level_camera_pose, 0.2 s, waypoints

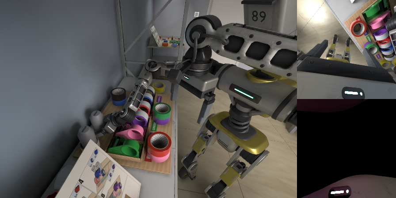R -260 567 498, -79 60 13, -17 0 -99, 95. L 118 262 315, 0 100 0, -50 0 87, 110. Base. Camera 605, 0 59 80, 100 -1 0
R435642375421560513483500401095 L530566329500600500450500587110 B500500500

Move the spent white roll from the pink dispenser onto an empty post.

R435642375421560513483500401100
